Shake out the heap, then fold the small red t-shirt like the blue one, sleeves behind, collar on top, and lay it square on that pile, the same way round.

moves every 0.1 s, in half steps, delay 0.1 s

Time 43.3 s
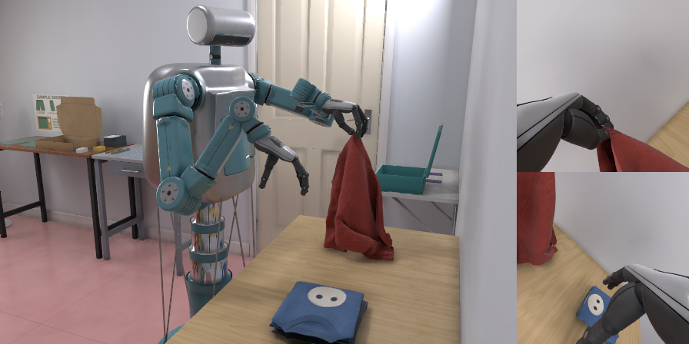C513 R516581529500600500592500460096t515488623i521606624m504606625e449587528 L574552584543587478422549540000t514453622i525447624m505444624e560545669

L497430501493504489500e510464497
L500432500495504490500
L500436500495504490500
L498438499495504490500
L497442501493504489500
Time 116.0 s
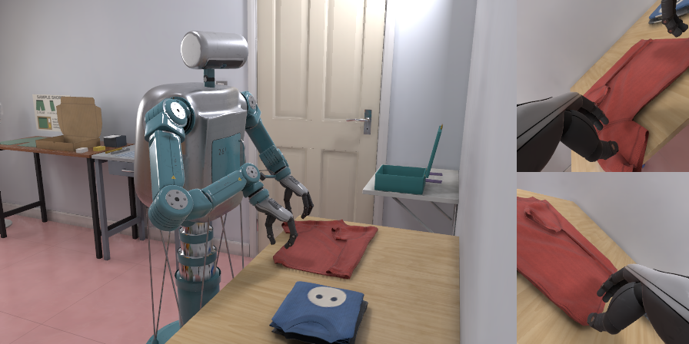C513 R516634562501600500592499460033t515523624i521571625m504571626e445592516 L532634627501600500409501540033t515477625i521429625m504429626e514604708

R491528508e495504502 L488526504501500503500
R494522504 L493522502
R497512503 L496514501
R498506499501500503500
L500500500
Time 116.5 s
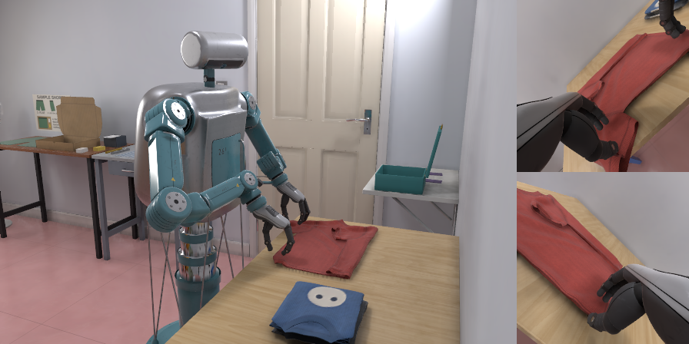C513 R514639563500600500592500460033t515523624i521571625m504571626e444593517 L530639627500600500409500540033t515477625i521429625m504429626e513604709

R500500500500500500500
hold
hold
R499504497 L500506500
R499510497 L498510499
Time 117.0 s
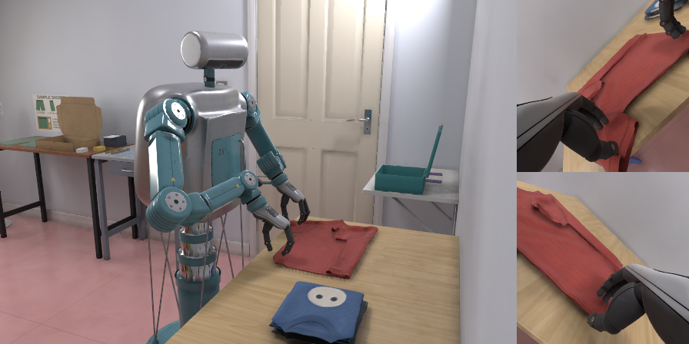C513 R514639563500600500592500460033t515523624i521571625m504571626e444593517 L530639627500600500409500540033t515477625i521429625m504429626e513604710

R498516495 L498516499
R497516497 L498518499
R495516496 L498516499
R497514497 L498512499
L498508499499498502500
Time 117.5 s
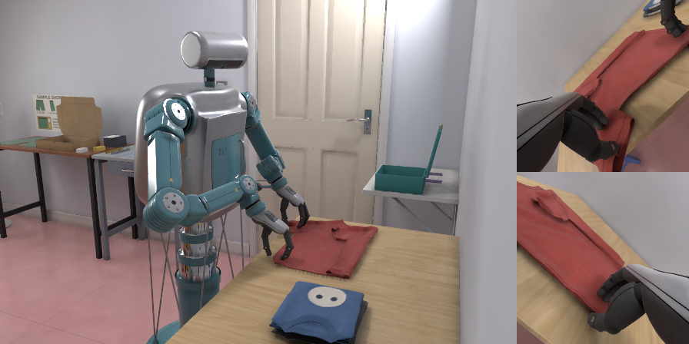C513 R513643562500600500592500460033t515523624i521571625m504571626e442593517 L530643627500600500409500540033t515477625i521429625m504429626e512605710

hold
hold
hold
R500502500
R500504500 L500504500
R500506500 L500506500
